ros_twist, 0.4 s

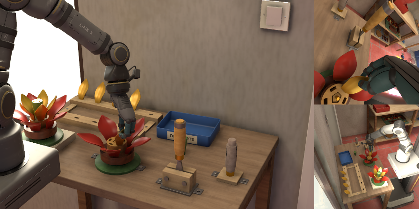R 332 -196 928, 7 30 -95, -55 -78 -29, 3, tips 14 33 103, 19 49 103, 4 47 101. Base. Camera -706 -826 1592, 81 40 -43, 44 -90 -1

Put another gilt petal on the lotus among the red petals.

twist: {linear: {x: -0.011, y: -0.017, z: 0.049}, angular: {x: 0.00, y: 0.00, z: 0.00}}
gripper: {position: 0.012}
thumb: {thumb_x: -0.003, thumb_y: -0.016, thumb_z: 0.003}
index: {index_x: -0.001, index_y: 0.006, index_z: 0.002}
middle: {middle_x: 0.000, middle_y: 0.009, middle_z: 0.006}
cmd_vel: {linear: {x: 0.000, y: 0.000}, angular: {z: 0.000}}
